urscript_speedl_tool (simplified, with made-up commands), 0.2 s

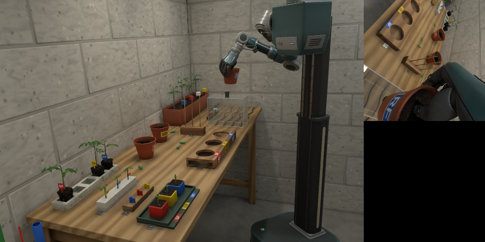R 252 238 1772, -24 91 33, -56 15 -82, 15, tips 15 26 124, 21 56 126, 4 55 126, -12 49 121, -28 51 109. Base. Camera 549, -2 27 96, 100 6 0

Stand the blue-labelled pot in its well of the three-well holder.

speedl(in_tool([0.001, 0.003, -0.002, 0.00, 0.00, 0.00]), a=5)
rq_move(253)
set_thumb([0.000, 0.000, 0.000])
set_index([0.000, 0.000, 0.000])
set_middle([0.000, 0.000, 0.000])
set_ring([0.000, 0.000, 0.000])
set_little([0.000, 0.000, 0.000])
set_base([0.194, 0.233, -0.02])
